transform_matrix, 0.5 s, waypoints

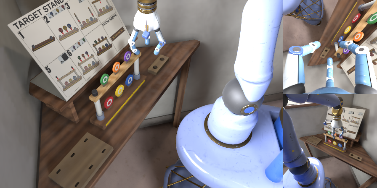R 362 -196 1082, 0 1 -100, 90 -43 -1, 59, tips 0 -38 147, 32 19 146, -32 18 147. Base. Camera 286 490 1620, 9 -65 -75, -99 -13 -1
matrix: 0.429 0.903 -0.003 0.362 0.903 -0.429 0.007 -0.196 0.005 -0.005 -1.000 1.082; gripper: 0.059; thumb: 0.000 -0.038 0.147; index: 0.032 0.019 0.146; middle: -0.032 0.018 0.147
base: 0.000 0.000 0.000

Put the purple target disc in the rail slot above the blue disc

done
